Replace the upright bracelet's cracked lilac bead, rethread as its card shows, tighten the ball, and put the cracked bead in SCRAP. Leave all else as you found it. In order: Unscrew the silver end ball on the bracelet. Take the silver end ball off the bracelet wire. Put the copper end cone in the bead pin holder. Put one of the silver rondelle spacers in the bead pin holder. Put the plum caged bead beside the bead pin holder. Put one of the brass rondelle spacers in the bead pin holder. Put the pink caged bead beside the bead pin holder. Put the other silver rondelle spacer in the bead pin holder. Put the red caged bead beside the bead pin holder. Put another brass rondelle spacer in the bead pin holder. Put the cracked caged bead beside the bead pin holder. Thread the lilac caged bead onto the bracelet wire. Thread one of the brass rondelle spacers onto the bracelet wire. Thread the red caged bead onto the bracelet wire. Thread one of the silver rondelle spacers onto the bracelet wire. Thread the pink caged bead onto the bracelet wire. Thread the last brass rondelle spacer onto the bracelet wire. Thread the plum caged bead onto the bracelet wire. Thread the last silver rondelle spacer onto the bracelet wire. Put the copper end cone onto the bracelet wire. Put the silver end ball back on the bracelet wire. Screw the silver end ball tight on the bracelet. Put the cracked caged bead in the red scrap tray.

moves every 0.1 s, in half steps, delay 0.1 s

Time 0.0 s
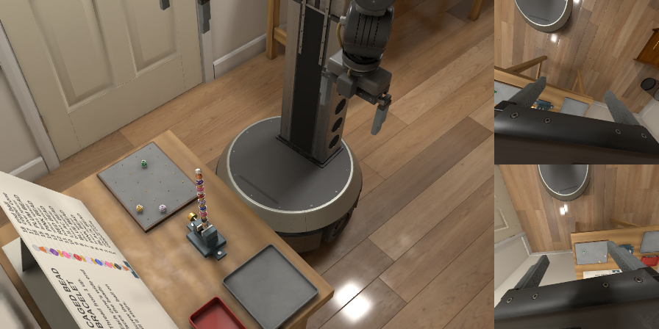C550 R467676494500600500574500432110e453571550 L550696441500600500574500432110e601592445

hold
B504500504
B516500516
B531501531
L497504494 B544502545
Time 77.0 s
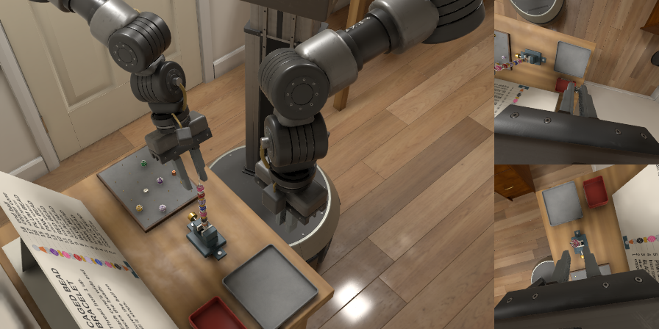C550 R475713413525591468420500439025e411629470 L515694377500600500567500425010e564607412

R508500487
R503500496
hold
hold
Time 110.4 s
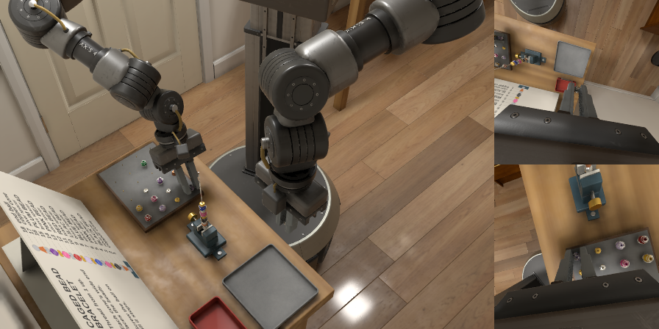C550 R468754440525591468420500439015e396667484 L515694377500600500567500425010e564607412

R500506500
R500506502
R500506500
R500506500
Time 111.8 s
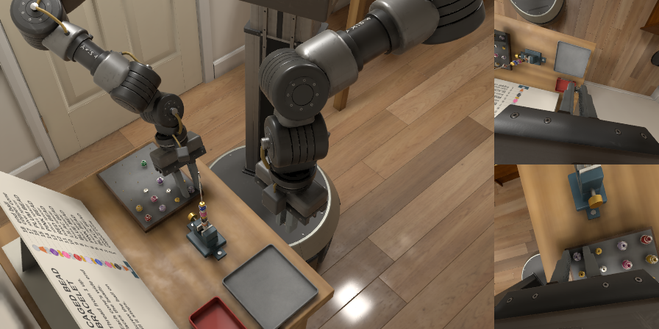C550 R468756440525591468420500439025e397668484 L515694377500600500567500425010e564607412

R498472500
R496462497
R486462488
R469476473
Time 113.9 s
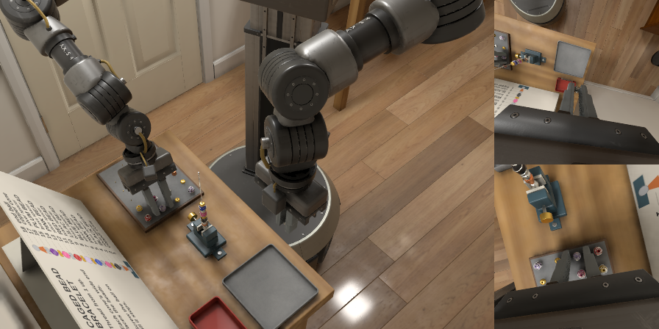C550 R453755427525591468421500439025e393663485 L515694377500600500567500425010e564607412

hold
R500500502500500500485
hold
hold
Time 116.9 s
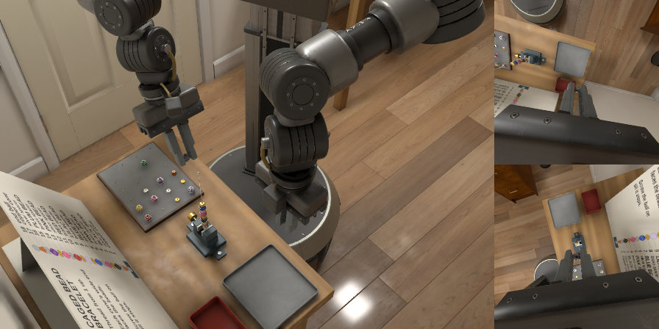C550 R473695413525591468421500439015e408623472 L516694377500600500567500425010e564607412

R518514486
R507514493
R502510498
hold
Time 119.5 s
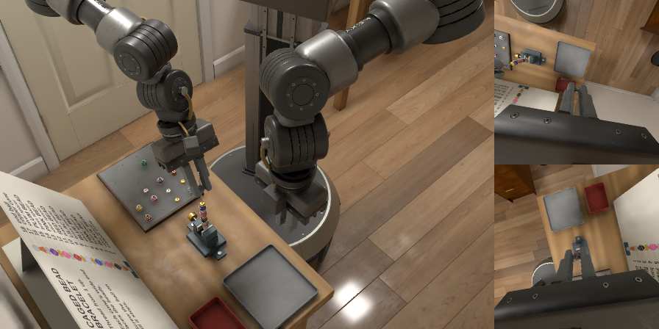C550 R478713409525591468420500439015e414635468 L515694377500600500567500425010e564607412

R500540502
R500524500
hold
R500502500
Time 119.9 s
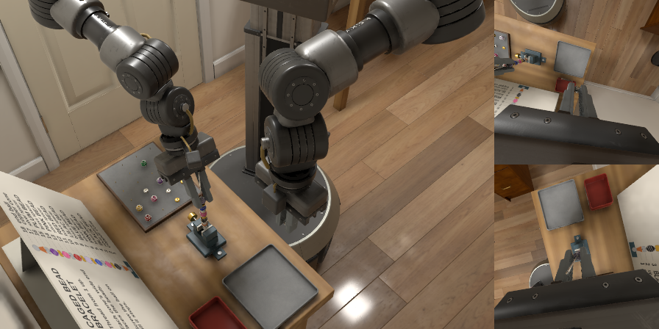C550 R478723409525591468421500439015e414642468 L515694377500600500567500425010e564607412

hold
hold
R500500502500500500510
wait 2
R500498500
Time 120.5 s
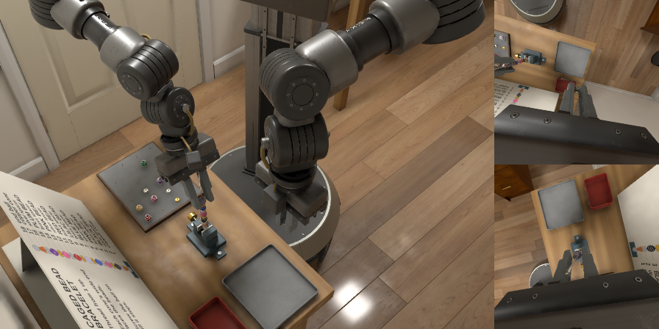C550 R478723409525591468421500439025e414642468 L515694377500600500567500425010e564607412

R498498502
R495500505
R488502516
R480506529
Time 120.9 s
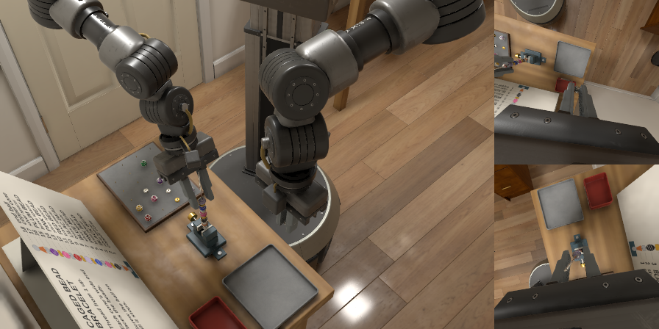C550 R477723410525591468420500439025e414642469 L515694377500600500567501425010e564607412

R468514542
R460528555
R457544561
R457558563
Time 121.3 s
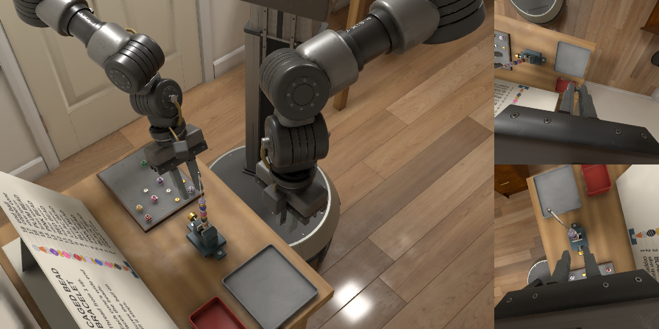C550 R470727419525591467420500439025e405644473 L515694377500600500567501425010e564607412

R460568557
R466576552
R474574541
R482564530e487540520
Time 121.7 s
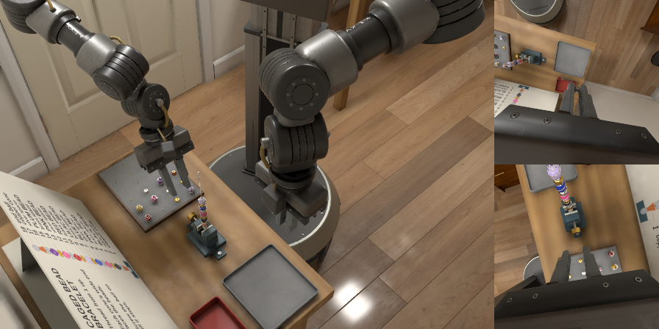C550 R463742430525591468420500439025e396654480 L515694377500600500567500425010e564607412

R487548518
R495530509
R497516504
hold
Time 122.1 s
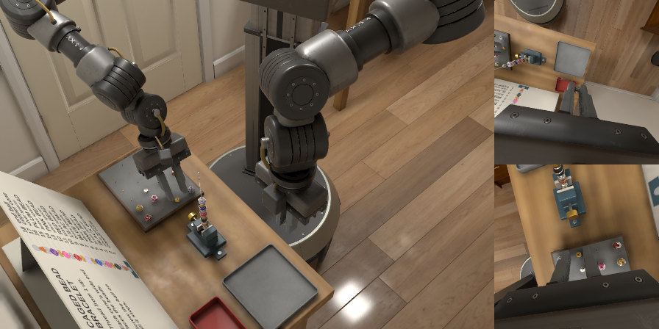C550 R460750434525591468421500439025e393661484 L515694377500600500567500425010e564607412

hold
hold
R500504502
R500512500
R500522500
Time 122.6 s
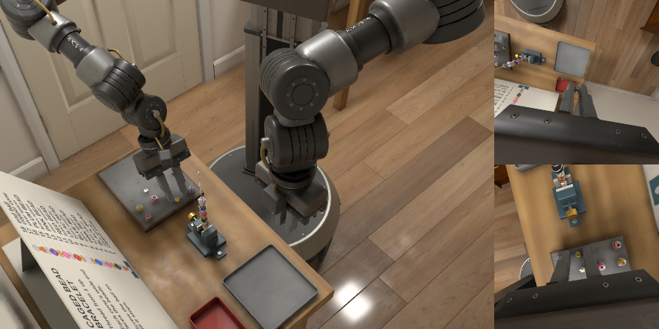C550 R460751434525591468421500439025e393661484 L515694377500600500567500425010e564607412

R502524500
R500520500
R500512500
R500506502
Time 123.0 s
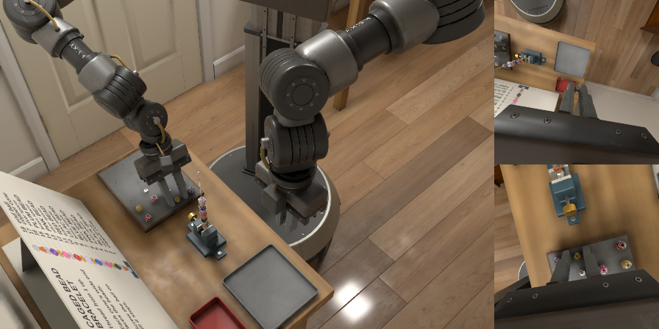C550 R460756434525591468420500439025e394664484 L515694377500600500567500425010e564607412

hold
hold
R500500500500500500483
hold
hold
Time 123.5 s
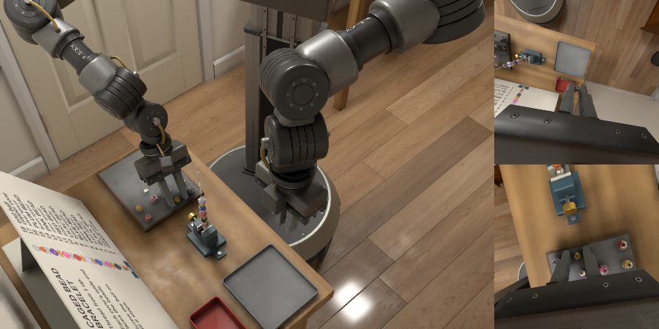C550 R460756434525591468421500439025e394665485 L515694377500600500567500425010e564607412

hold
hold
hold
R500488500500500500496
R502474498500500500504
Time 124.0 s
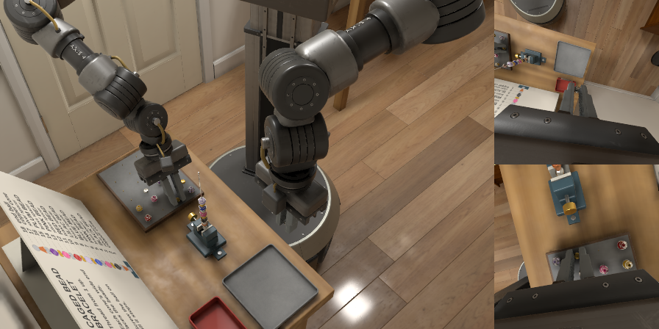C550 R460756434525591468421500439011e394665484 L515694377500600500567500425010e564607412

R503444496
R505418493
R510400485
R515398482
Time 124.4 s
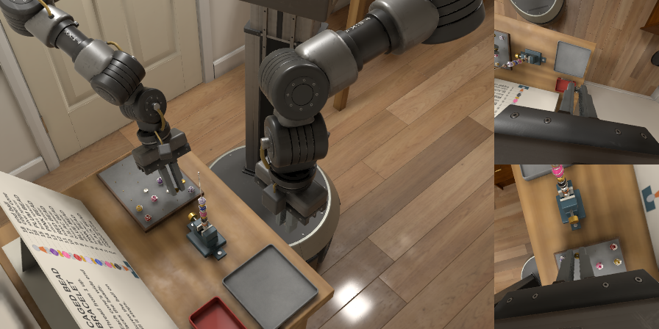C550 R461743433525591467420500439011e393658483 L515694377500600500567500425010e564607412

R517394476e514418476
R520392473
R520392473
R520392473
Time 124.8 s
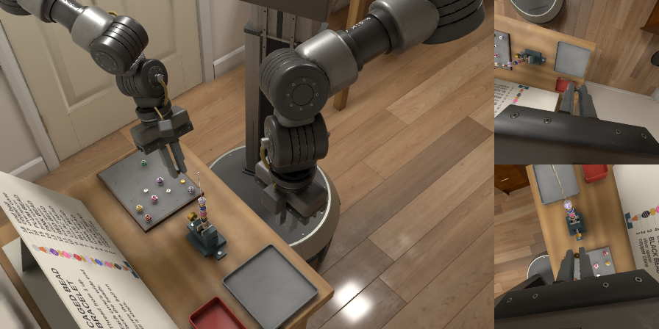C550 R464724428525591467420500439011e395642479 L515694377500600500567500425010e564607412

R522396471
R525402465
R530422460
R533442452
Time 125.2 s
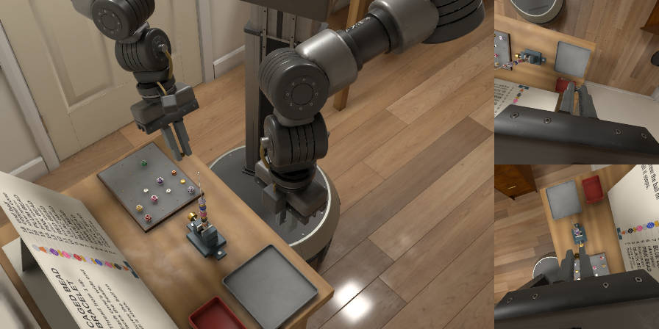C550 R469700421525591468421500439011e400627476 L515694377500600500567500425010e564607412

R533468452
R530488456
R523508467
R516516476
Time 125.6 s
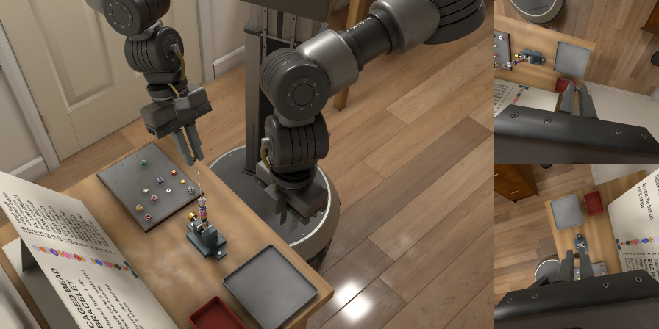C550 R476695412525591468421500439011e410622471 L516694377500600500567500425010e564607412

R508516487
R503510494
hold
hold
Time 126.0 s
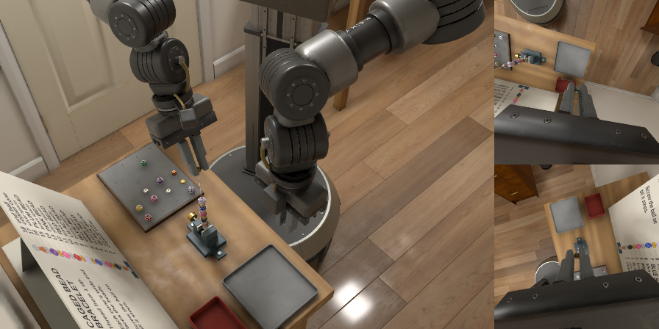C550 R477698409525591468421500439011e413624469 L515694377500600500567500425010e564607412

hold
R500502500
R500504500
R500506502
R500506502
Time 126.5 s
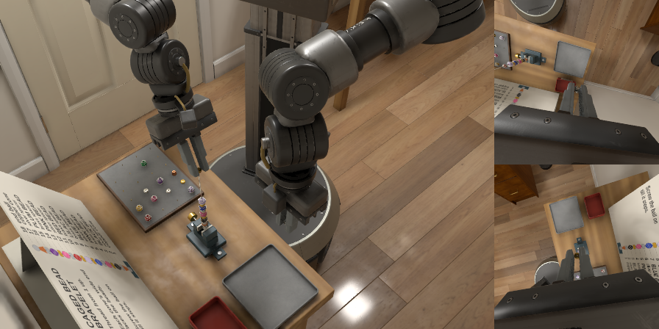C550 R478698409525591468421500439011e413624469 L515694377500600500567500425010e564607412

R500508502
R500506500
R500504500
hold
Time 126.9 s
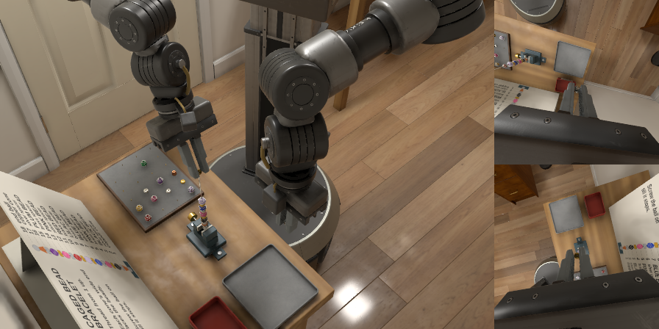C550 R478699409525591468421500439011e413625469 L515694377500600500567500425010e564607412

hold
hold
R500508502
R500518500
R500540500
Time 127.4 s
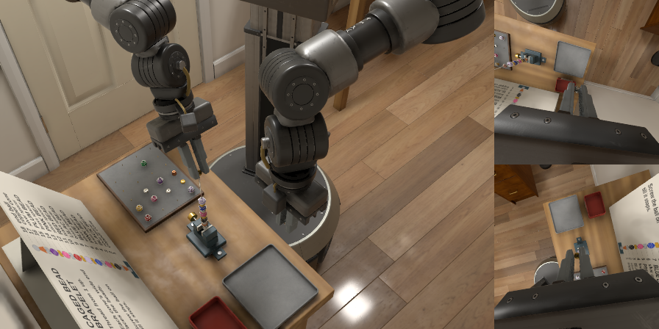C550 R478701409525591468421500439011e413626469 L515694377500600500567500425010e564607412

R500560500
R500574500
R500570500
R500556500
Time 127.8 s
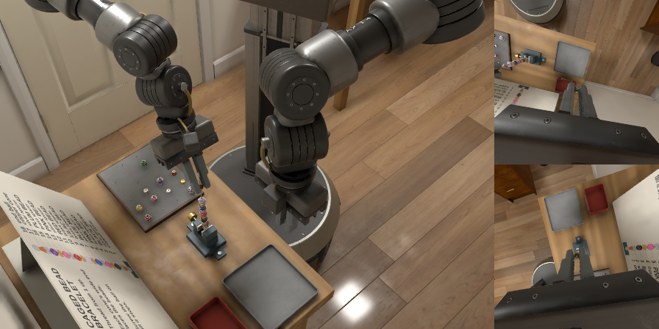C550 R477713409525591468421500439011e414633469 L515694377500600500567500425010e564607412

R500536502
R500518502
hold
hold
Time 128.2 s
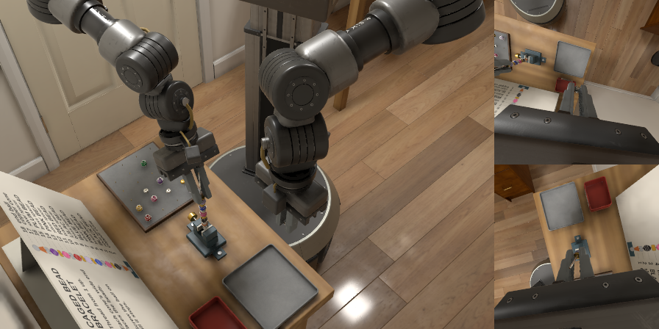C550 R478720409525591468421500439011e414639468 L515694377500600500567500425010e564607412

R500500500500500502514
hold
hold
hold
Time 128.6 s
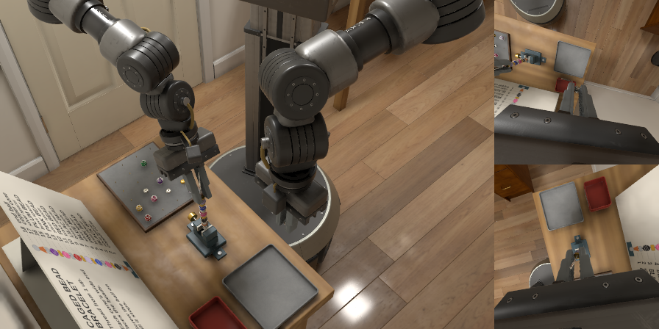C550 R478720409524591467421499439018e414639468 L515694377500600500567500425010e564607412

hold
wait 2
R497498506
R492498511
R483500522
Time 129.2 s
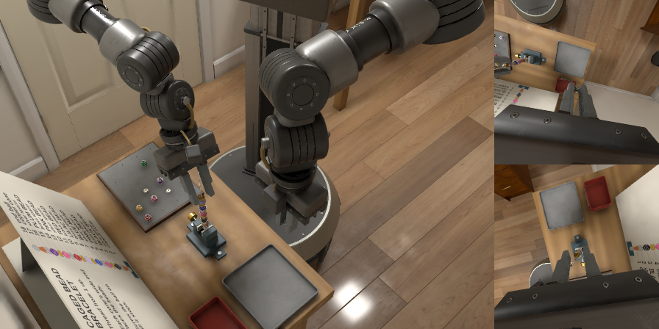C550 R477720410524591467421499439025e414639468 L515694377500600500567500425010e564607412

R475502531e468492514
R467506536
R461514535
R454530528
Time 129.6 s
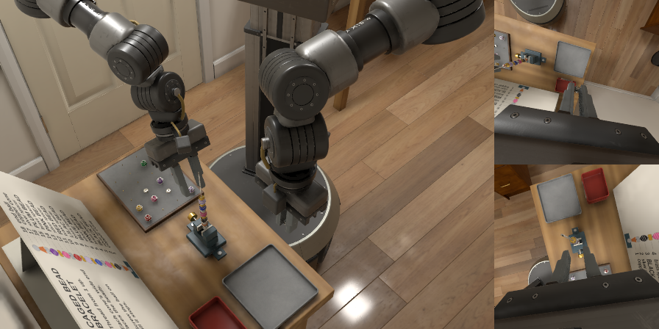C550 R472720416524591467420499439025e408638471 L515694377500600500567501425010e564607412

R445544517
R434558511
R426570510
R426576510
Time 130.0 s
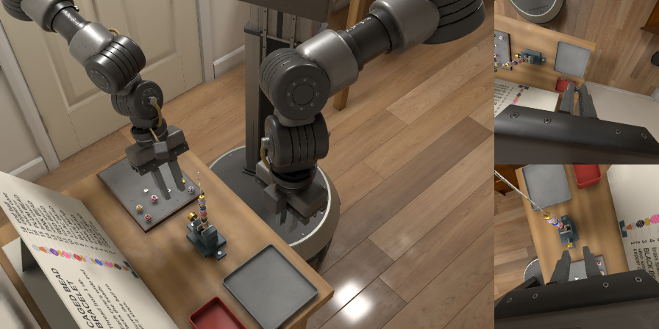C550 R460730419524591467421499439025e399644476 L515694377500600500567500425010e564607412

R432578509
R449570507
R463560505
R479544503
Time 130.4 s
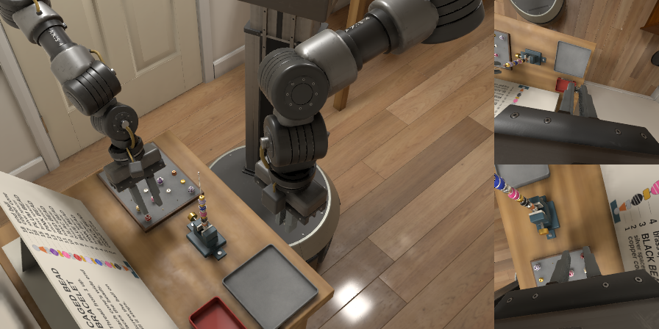C550 R447745421524591468421499439025e392653483 L515694377500600500567500425010e564607412

R490528501
hold
R500504500
hold
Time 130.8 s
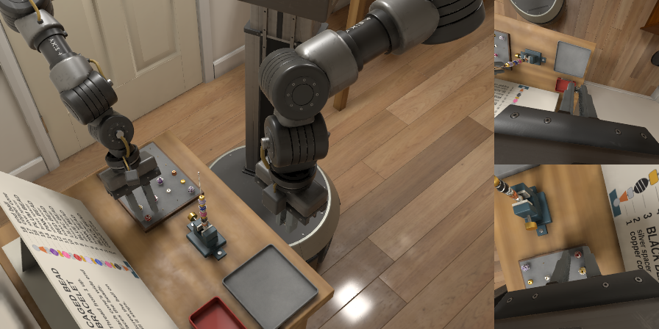C550 R445751421524591467421499439025e391658484 L515694377500600500567500425010e564607412

hold
hold
R500504500
R500510500
R500518500
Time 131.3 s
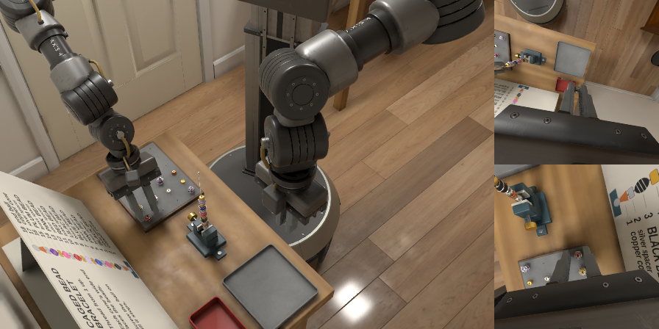C550 R445751421524591467421499439025e391658484 L515694377500600500567500425010e564607412

R500522500
R500520500
R500512500
R500504500
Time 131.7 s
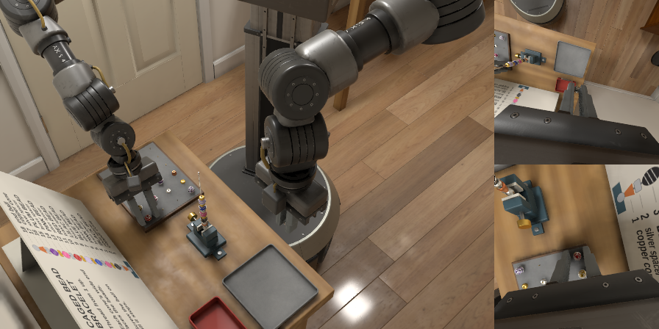C550 R445756421524591468421499439025e393661484 L515694377500600500567500425010e564607412

hold
R500500500500502500484
hold
hold
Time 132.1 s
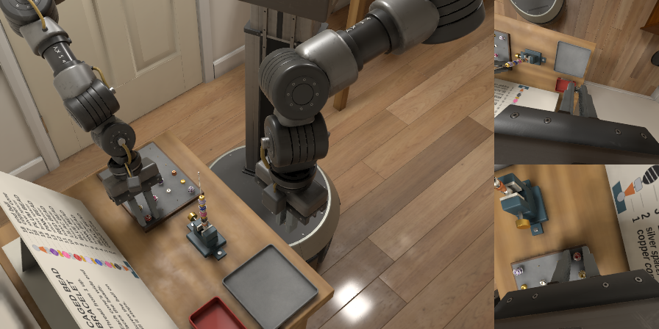C550 R445756421524591467420499440016e393661484 L515694377500600500567500425010e564607412

hold
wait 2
R500488500
R502472500
R506444499
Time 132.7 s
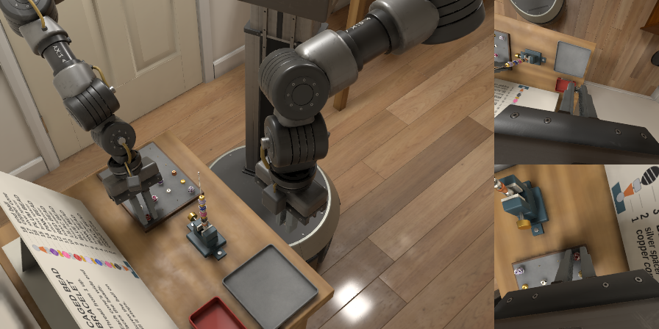C550 R445754421524591467420499440015e393661484 L515694377500600500567500425010e564607412

R510420497
R519402493
R530398490e506430483
R536398487e517426476
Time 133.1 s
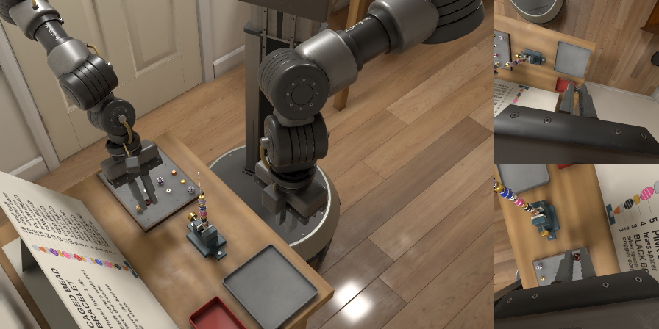C550 R448738420524591467420499440015e391651483 L515694377500600500567500425010e564607412

R540394486
R540396486
R543390484
R544396486
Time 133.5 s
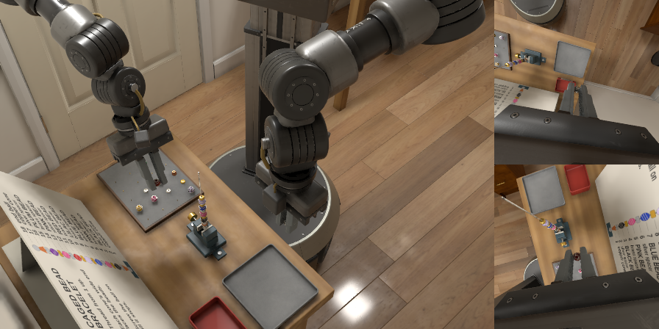C550 R456716417524591467420499440015e394637479 L515694377500600500567500425010e564607412

R545406484
R551420481
R555440480502500498500
R559464480
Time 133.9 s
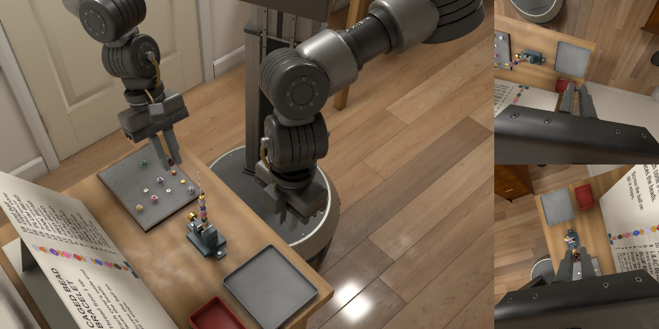C550 R466698414524591467420500440015e402624475 L515694377500600500567500425010e564607412

R553486479
R543504484498500500500
R532512488
R517514494
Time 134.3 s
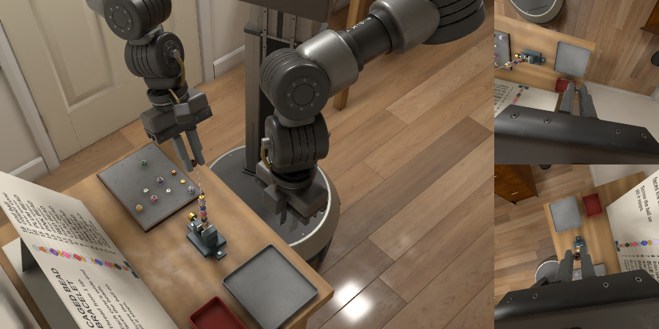C550 R476695410524591468420500440015e412621471 L516694377500600500567500425010e564607412

R506510499
R502506500
hold
R500500500
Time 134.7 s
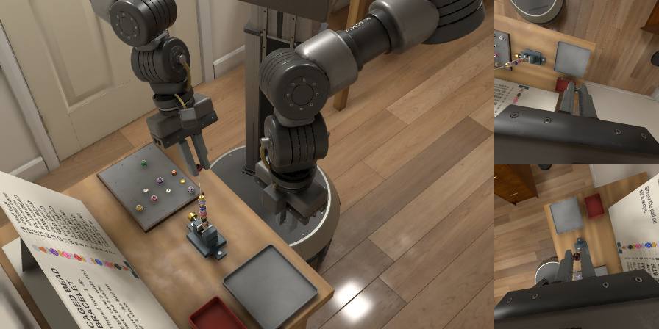C550 R478697409525591467420500440015e414623469 L515694377500600500567500425010e564607412

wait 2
R500502502
R498504502
R498506500
R500504500
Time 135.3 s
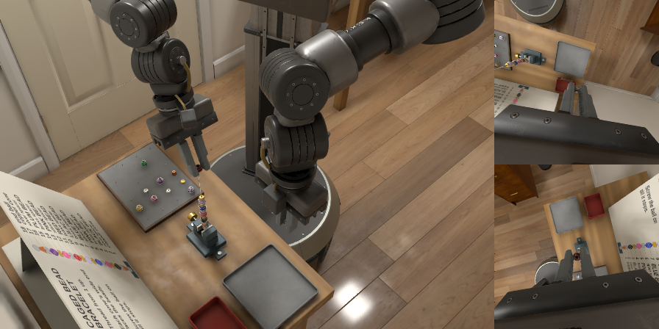C550 R478698409525591467420500440015e414623469 L515694377500600500567500425010e564607412

R500506500
R500506500
hold
hold
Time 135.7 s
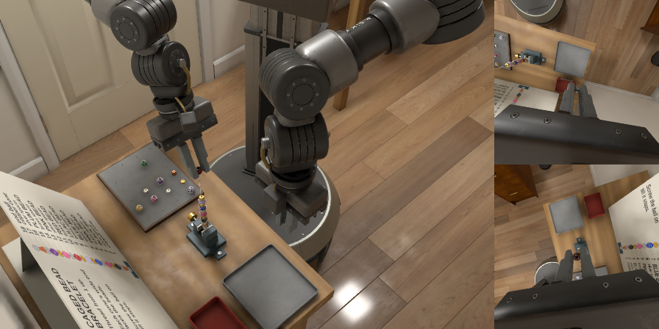C550 R478699409525591468420500440015e414624469 L515694377500600500567500425010e564607412

hold
R502508502
R502518502
R500542500
R500560500
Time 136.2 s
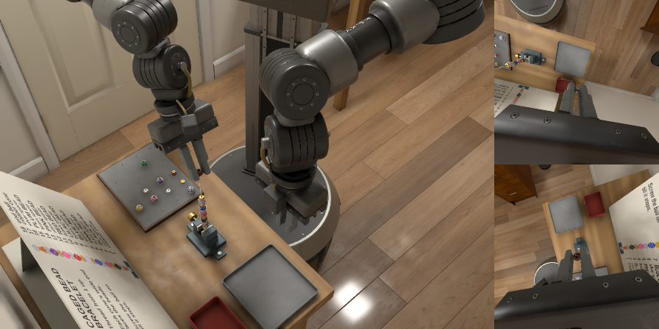C550 R478701409524591467420500440015e414625469 L515694377500600500567500425010e564607412

R500570500
R500566502
R500550502
R500530502
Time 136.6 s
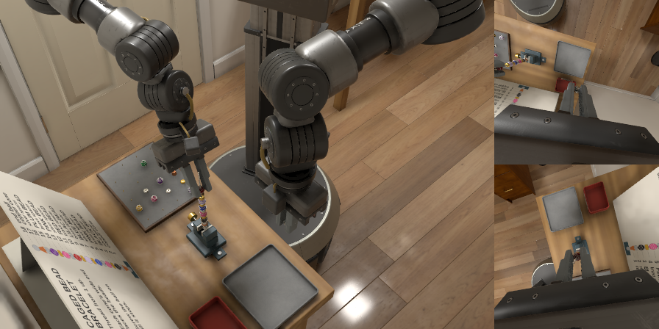C550 R478714409524591468420500440015e414634468 L515694377500600500567500425010e564607412

R500512500
hold
hold
R500500500500500500510
hold
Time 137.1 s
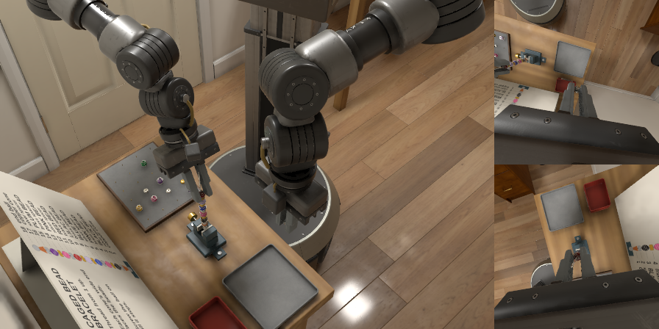C550 R478718409525591467420500440015e414637468 L515694377500600500567500425010e564607412

hold
hold
R498498502
R495498507
